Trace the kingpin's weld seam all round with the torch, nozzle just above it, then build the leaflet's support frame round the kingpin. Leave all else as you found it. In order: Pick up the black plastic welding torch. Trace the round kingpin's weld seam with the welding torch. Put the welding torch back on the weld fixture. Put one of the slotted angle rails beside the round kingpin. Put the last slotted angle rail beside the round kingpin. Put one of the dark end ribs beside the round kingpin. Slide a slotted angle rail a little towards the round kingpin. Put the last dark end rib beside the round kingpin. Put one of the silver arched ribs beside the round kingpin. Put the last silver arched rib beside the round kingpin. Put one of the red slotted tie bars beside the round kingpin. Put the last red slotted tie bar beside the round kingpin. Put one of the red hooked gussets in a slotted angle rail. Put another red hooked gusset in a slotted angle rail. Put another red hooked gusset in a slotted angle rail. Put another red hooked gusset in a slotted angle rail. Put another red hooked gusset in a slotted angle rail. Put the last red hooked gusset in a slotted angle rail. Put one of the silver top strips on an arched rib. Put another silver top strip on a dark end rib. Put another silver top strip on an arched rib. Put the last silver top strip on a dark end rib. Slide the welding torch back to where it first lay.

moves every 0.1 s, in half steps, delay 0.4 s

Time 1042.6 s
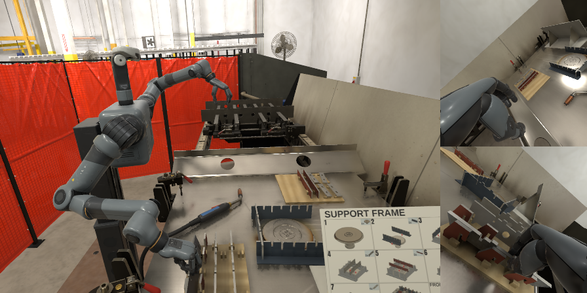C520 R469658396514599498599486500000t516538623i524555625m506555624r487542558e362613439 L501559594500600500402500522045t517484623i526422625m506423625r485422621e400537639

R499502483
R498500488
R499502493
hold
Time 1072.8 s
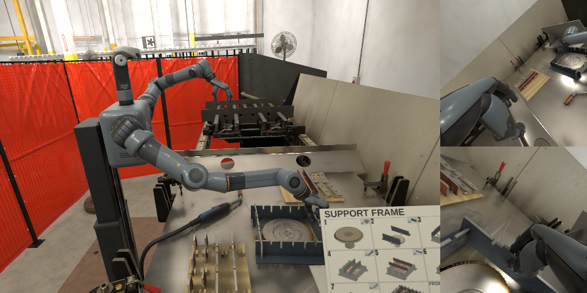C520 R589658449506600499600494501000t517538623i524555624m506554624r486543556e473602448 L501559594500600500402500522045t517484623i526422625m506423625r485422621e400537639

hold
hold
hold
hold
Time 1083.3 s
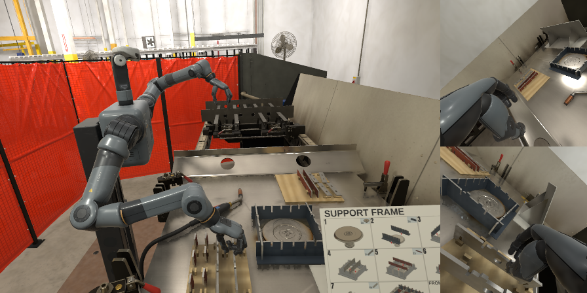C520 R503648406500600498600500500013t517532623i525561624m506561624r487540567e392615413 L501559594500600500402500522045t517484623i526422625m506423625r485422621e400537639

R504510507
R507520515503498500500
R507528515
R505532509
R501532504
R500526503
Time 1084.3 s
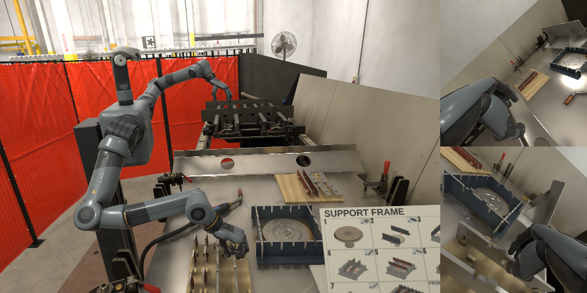C520 R504656408499600499600501501013t517532623i525561624m506561624r487540567e393617415 L501559594500600500402500522045t517484623i526422625m506423625r485422621e400537639

Rt500504500i500497500m500496500
hold
Ri500496500m500496500
Rt500503500i500496500m500501500
Rt500503500i500496500m500501500
Ri500501500
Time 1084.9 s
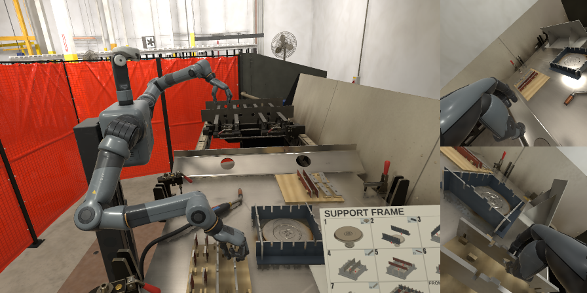C520 R504658408499600499600501501012t517532623i525561624m506560624r487540567e393617415 L501559594500600500402500522045t517484623i526422625m506423625r485422621e400537639

hold
Rt501509497i500495498m500495498r500500499
Rt502519492i499488496m500490495r500500497
Rt503526488i499484494m500486493
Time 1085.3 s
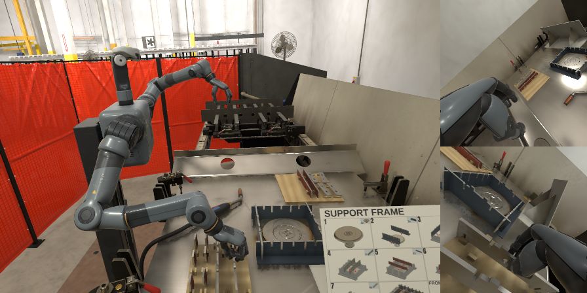C520 R504658408499600499600501501005t517536623i524557625m506559624r487540567e393617415 L501559594500600500402500522045t517484623i526422625m506423625r485422621e400537639

Rm500488494r500500497
Ri499485494r500500497
R498490501r500500497
R499474498r500500497
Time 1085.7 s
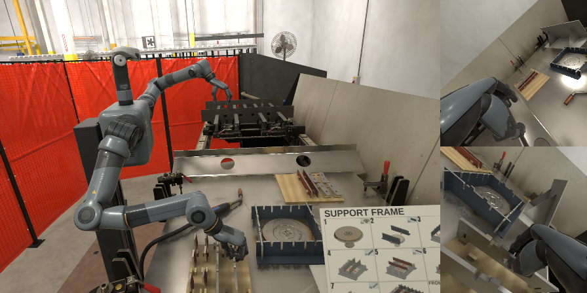C520 R504658408499600499600501501001t517539623i524557624m506557624r487540565e393617415 L501559594500600500402500522045t517484623i526422625m506423625r485422621e400537639

R499452498t504525488r500500497
R499432498500500500500
R498416501
R498412501r500501498
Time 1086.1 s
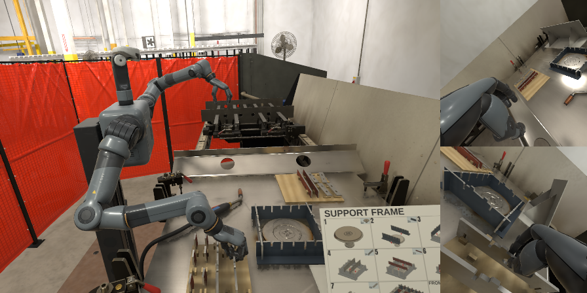C520 R504658408499600499600501501000t516540622i524556624m506557624r487540562e393617415 L501559594500600500402500522045t517484623i526422625m506423625r485422621e400537639

R509422511
R531440531502502499500
R555460553500502497500t504524489r500502499
R568482568499502496500
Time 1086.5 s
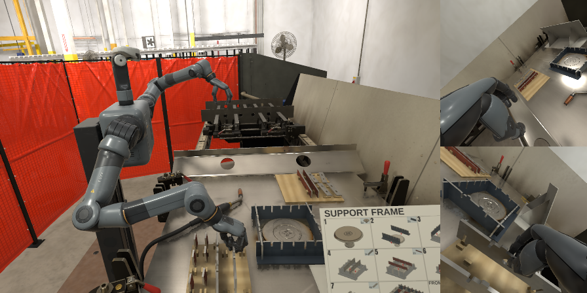C520 R504646408499600499600501501000t516540622i524556624m506557624r487540559e393615412 L501559594500600500402500522045t517484623i526422625m506423625r485422621e400537639

R574494576499504496500
R577496579500504494500
R576496577500504494500
R574496579500502494500
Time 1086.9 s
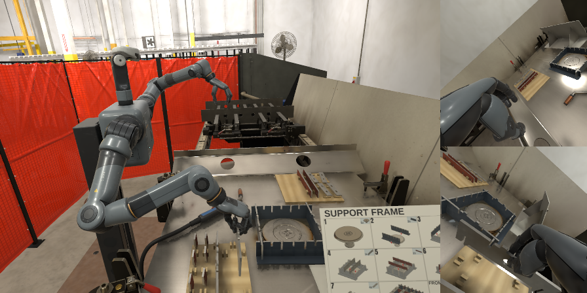C520 R510634414500600500600500500000t516540622i524556625m506557624r487541557e402614409 L501559594500600500402500522045t517484623i526422625m506423625r485422621e400537639

R574496579500502494500
R574496579499504493500
R569500575
R558506563500502494500
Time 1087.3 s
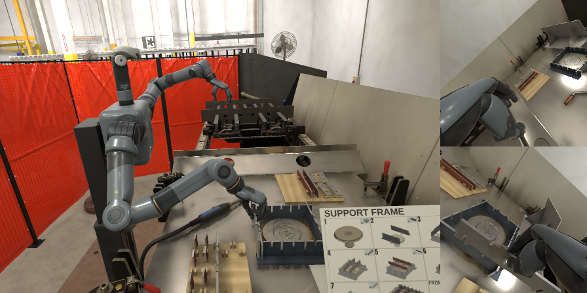C520 R527634430503600500600497497000t517540622i524556625m506557624r486543556e419616412 L501559594500600500402500522045t517484623i526422625m506423625r485422621e400537639

R541514546
R521524524
R506522510
R498508501
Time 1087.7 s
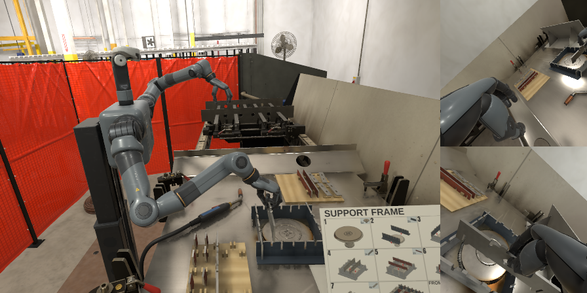C520 R543635446506600500600494494000t517540622i524556625m506557624r486543556e436618420 L501559594500600500402500522045t517484623i526422625m506423625r485422621e400537639

hold
hold
hold
hold
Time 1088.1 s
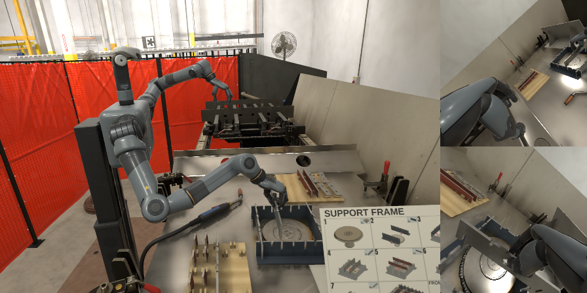C520 R549640453507600500600493494000t517540622i524556625m506557624r486543556e441619424 L501559594500600500402500522045t517484623i526422625m506423625r485422621e400537639

hold
hold
R496494501
R497494503
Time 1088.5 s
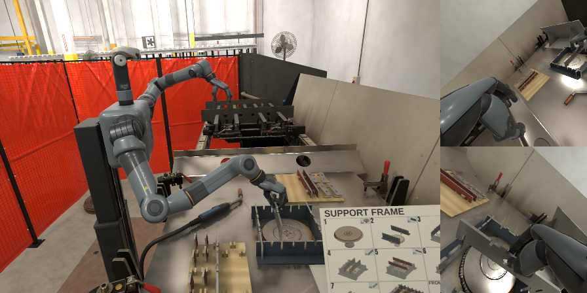C520 R549641453507600500600493494000t517540622i524556625m506557624r486543556e440619424 L501559594500600500402500522045t517484623i526422625m506423625r485422621e400537639

hold
hold
R500498497502498499500
R502504493504496499500i499484493m500489495
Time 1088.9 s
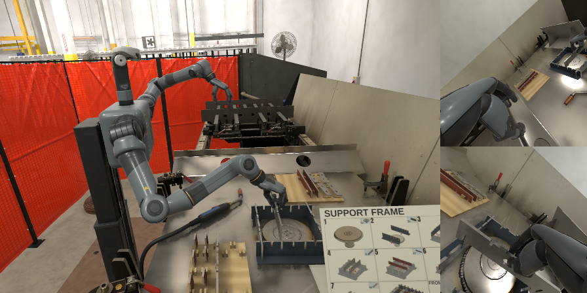C520 R549641453507600500600493494000t517540622i524556625m506557624r486543556e440619424 L501559594500600500402500522045t517484623i526422625m506423625r485422621e400537639

R502508493504496499500
R500510497
R500510500
R498512501
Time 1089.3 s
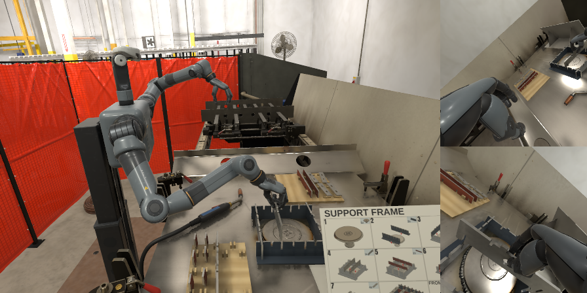C520 R549641453508600501600492495000t517540622i524556625m506557624r486543556e440619424 L501559594500600500402500522045t517484623i526422625m506423625r485422621e400537639

R498510501
R497510503
R497504500
R497498500
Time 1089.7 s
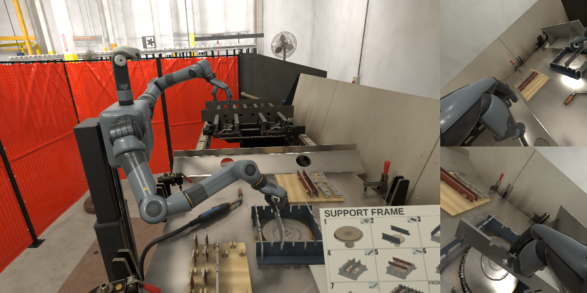C520 R550645452508600503600492496000t517540622i524556624m506557624r486543556e439620424 L501559594500600500402500522045t517484623i526422625m506423625r485422621e400537639

hold
hold
hold
hold
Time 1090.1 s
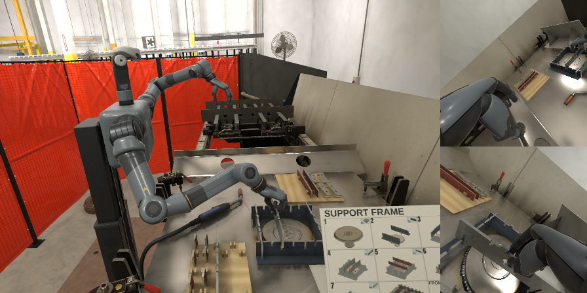C520 R550648452508600503600492496000t517540622i524556624m506557624r486543556e439620425 L501559594500600500402500522045t517484623i526422625m506423625r485422621e400537639

hold
hold
hold
hold
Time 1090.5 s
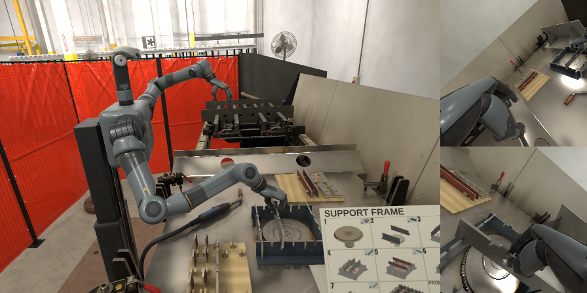C520 R550647452508600503600492496000t517540622i524556624m506557624r486543556e439620425 L501559594500600500402500522045t517484623i526422625m506423625r485422621e400537639

hold
hold
hold
hold
hold
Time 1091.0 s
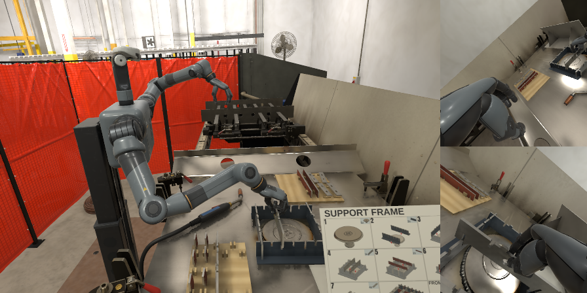C520 R550647452508600503600492496000t517540622i524556624m506557624r486543556e439620425 L501559594500600500402500522045t517484623i526422625m506423625r485422621e400537639

hold
hold
hold
Rt505523489m500489494
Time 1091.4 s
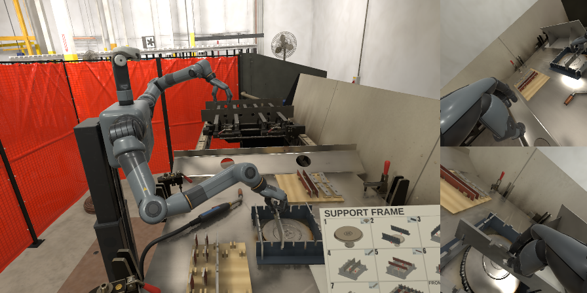C520 R550647452508600503600492496000t517540622i524556624m506557624r486543556e439620425 L501559594500600500402500522045t517484623i526422625m506423625r485422621e400537639

hold
hold
hold
hold
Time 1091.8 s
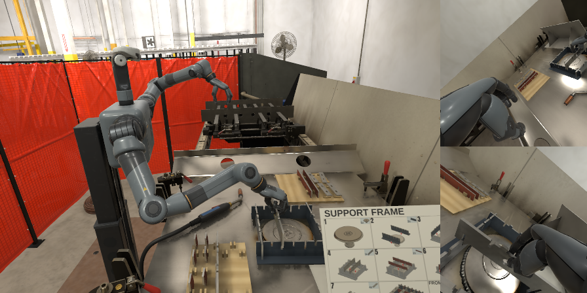C520 R550647452508600503600492496000t517540622i524556624m506557624r486543556e439620425 L501559594500600500402500522045t517484623i526422625m506423625r485422621e400537639

hold
hold
hold
hold
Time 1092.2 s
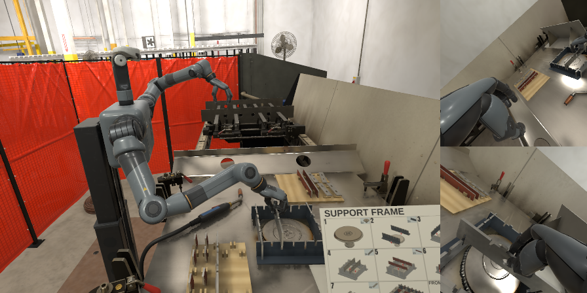C520 R550647452508600503600492496000t517540622i524556624m506556624r486543556e439620425 L501559594500600500402500522045t517484623i526422625m506423625r485422621e400537639

hold
R498498501499498498500
R500504503497496500500
R498508501497498500500
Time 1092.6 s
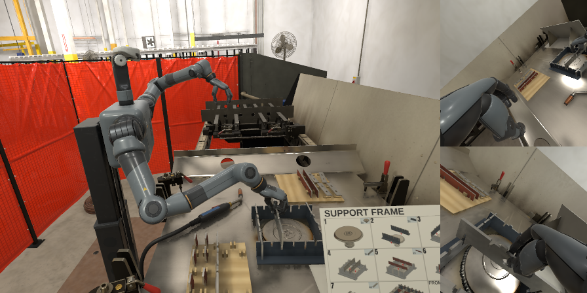C520 R550647452508600503600492496000t517540622i524556624m506556624r486543556e439620425 L501559594500600500402500522045t517484623i526422625m506423625r485422621e400537639

R497508500497500500500
R497510500497500500500
R497508500
R497506500
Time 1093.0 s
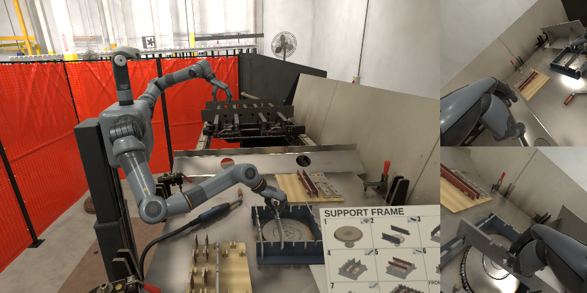C520 R550648452508600502600492497000t517540622i524556624m506556624r486543556e439620425 L501559594500600500402500522045t517484623i526422625m506423625r485422621e400537639

R498504501499500498500
R498504501
R498502501
R498498504
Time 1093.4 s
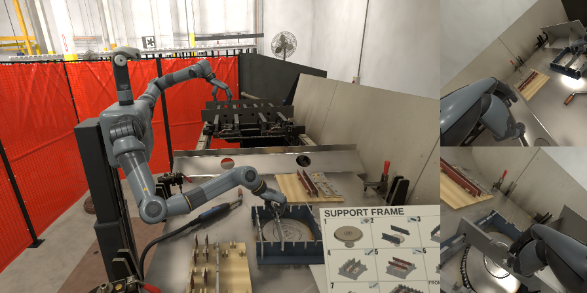C520 R550651452508600500600492498000t517540622i524556624m506556624r486543556e438621425 L501559594500600500402500522045t517484623i526422625m506423625r485422621e400537639

R498496504
R498496504
R498496504t503523490i499483493
R498498504
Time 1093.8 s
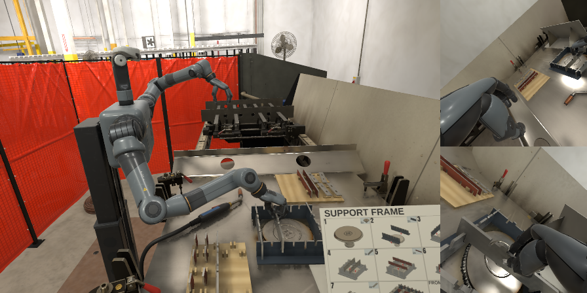C520 R550653452509600500600491498000t517540622i524556624m506556624r486543556e438621426 L501559594500600500402500522045t517484623i526422625m506423625r485422621e400537639

R498500504
R498502501503500500500
R497504500
R496504498
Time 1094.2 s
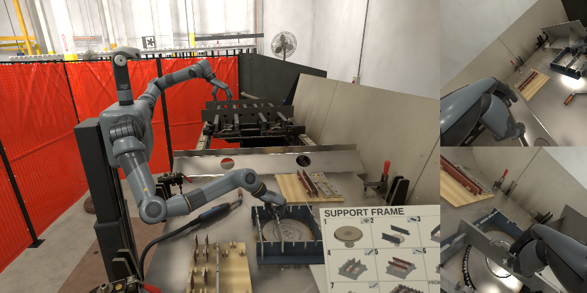C520 R550654453508600500600492498000t517540622i524556625m506556624r486543556e438621426 L501559594500600500402500522045t517484623i526422625m506423625r485422621e400537639

R497504497502500499500
R497502497
hold
hold
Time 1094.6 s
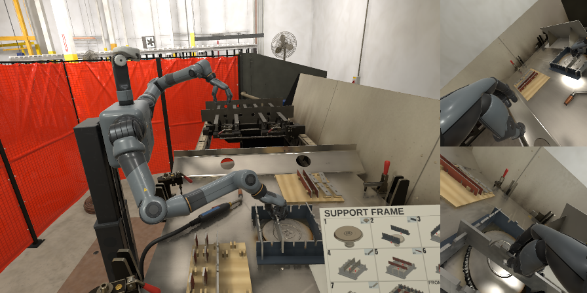C520 R550656453508600501600492498000t517539623i524556625m506556624r486543556e438622426 L501559594500600500402500522045t517484623i526422625m506423625r485422621e400537639

hold
hold
R498502501
R498512501
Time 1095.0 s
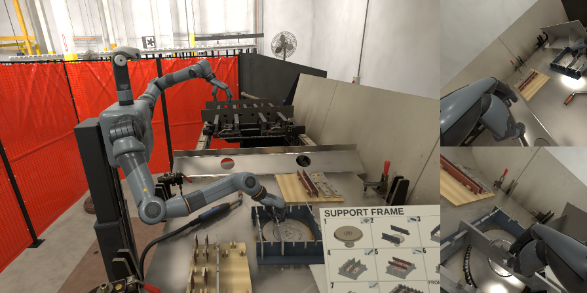C520 R550657452509600501600491497000t517539623i524556625m506556624r486543556e437622426 L501559594500600500402500522045t517484623i526422625m506423625r485422621e400537639

R498516501
R498514501
R498508501
hold
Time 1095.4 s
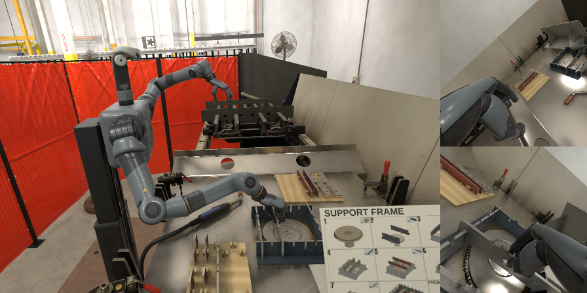C520 R550658452509600501600491497000t517539623i524556625m506556624r486543556e437622427 L501559594500600500402500522045t517484623i526422625m506423625r485422621e400537639

R497496503
hold
hold
hold
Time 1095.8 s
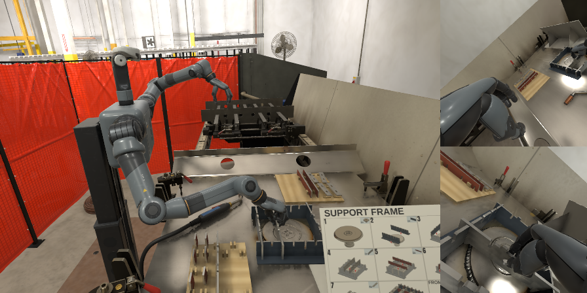C520 R550661452509600501600491497000t517539623i524556625m506556624r486543556e436623427 L501559594500600500402500522045t517484623i526422625m506423625r485422621e400537639

R497500503t504521491i499485493m500491496
Rt502510496i499493497m500496498
Rt500499500i500501500m500501500
hold
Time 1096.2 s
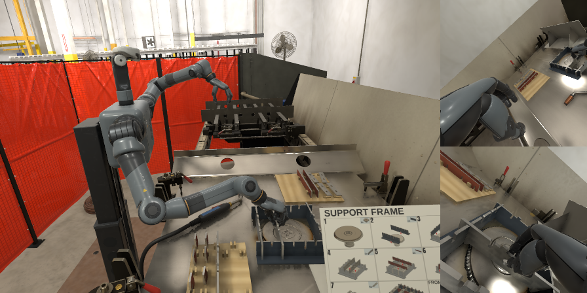C520 R550661452509600501600491497000t517539623i524556625m506556624r486543556e436623427 L501559594500600500402500522045t517484623i526422625m506423625r485422621e400537639

Rt500498500i500501500m500501500
Rt500498500i500502500m500502500
Rt500497500i500503500m500503500
hold
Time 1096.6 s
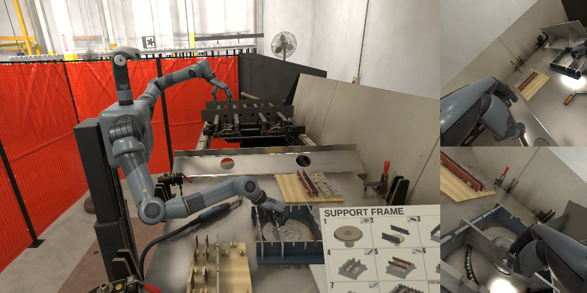C520 R550661452509600501600491497002t517539623i524557625m506557624r486543556e436623427 L501559594500600500402500522045t517484623i526422625m506423625r485422621e400537639

Rt500498500i500502500
Rt500498500r500499505
Rr500497506
R500488500r500498507
